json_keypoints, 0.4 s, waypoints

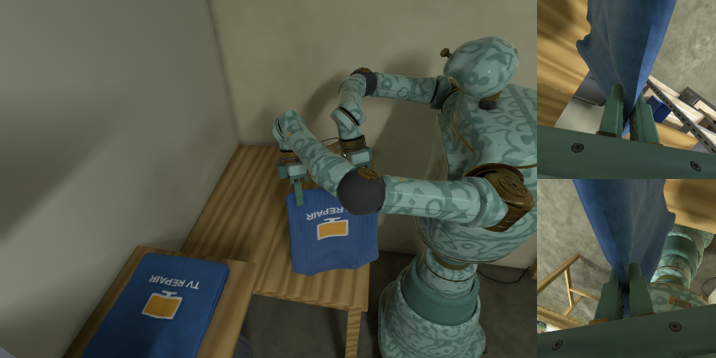R 336 122 381, -20 28 -94, 36 -87 -34, 8. L 497 193 381, -13 33 -94, -38 86 35, 9. Base. Camera 331 849 1042, 27 -72 -64, -96 -25 -12
{"right": {"points": [360.4, 88.2, 493.1, 331.1, 134.4, 385.4, 341.2, 110.3, 375.9]}, "left": {"points": [512.7, 154.0, 493.6, 491.8, 205.3, 386.2, 502.7, 180.8, 376.2]}, "base": [0.0, 0.0, 0.000]}

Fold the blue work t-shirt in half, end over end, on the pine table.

{"right": {"points": [339.8, 118.0, 484.7, 315.1, 180.6, 384.4, 320.8, 157.0, 372.0]}, "left": {"points": [501.3, 159.2, 485.4, 486.0, 224.7, 385.1, 492.0, 201.2, 372.6]}, "base": [0.1, 0.1, 0.000]}
